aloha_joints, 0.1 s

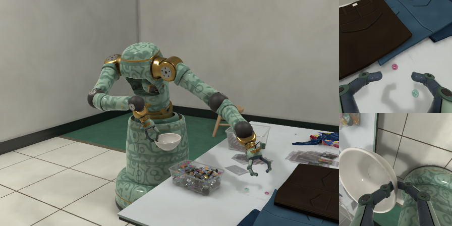R joints 83 -12 -84 79 73 -75 157, 337 228 99, -22 36 -91, 30 -86 -41, 0, tips 0 -4 95, 0 4 94. L joints 9 58 25 59 41 -41 115, 351 679 59, 38 58 -72, 83 -56 -1, 35, tips 0 25 86, 0 -21 84. Torso joints 11. Camera 1370 959 526, -82 -52 -24, -54 84 -1
[0.163, 1.015, 0.437, 1.029, 0.708, -0.709, 2.015, 0.42, 0.000, 0.025, 0.086, 0.000, -0.021, 0.084, 1.448, -0.210, -1.466, 1.383, 1.281, -1.305, 2.736, 0.00, 0.000, -0.004, 0.095, 0.000, 0.004, 0.094, 0.011]

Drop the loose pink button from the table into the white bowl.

[0.310, 0.939, 0.387, 0.934, 0.419, -0.616, 2.209, 0.14, 0.000, 0.010, 0.079, 0.000, -0.006, 0.077, 1.448, -0.209, -1.465, 1.385, 1.282, -1.304, 2.735, 0.00, 0.000, 0.025, 0.064, 0.000, -0.031, 0.055, 0.011]
